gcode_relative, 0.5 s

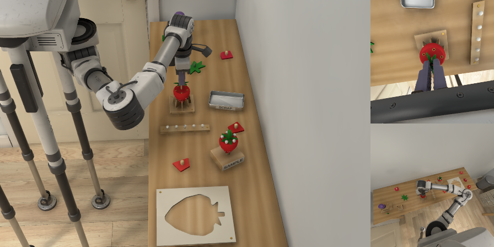R 566 23 120, -1 1 -100, 11 -99 -1, 6. Base. Camera 603 -1155 1133, -2 69 -72, 100 2 -1

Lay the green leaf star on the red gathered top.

G91 G1 X-0.4 Y-1.6 Z-8.3 A0.0 B0.0 C-6.0 S0.0
